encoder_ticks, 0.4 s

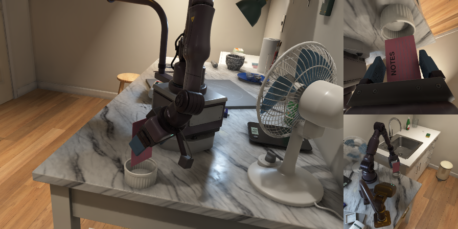R joints -54 39 -2 116 -34 56 155, 251 178 128, 16 -60 -79, 97 26 0, 76. Camera 597 734 493, -54 -74 -40, -82 56 9
1430,2492,2020,3365,1656,2683,3807,76

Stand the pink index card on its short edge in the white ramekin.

1435,2500,2027,3364,1651,2679,3812,75
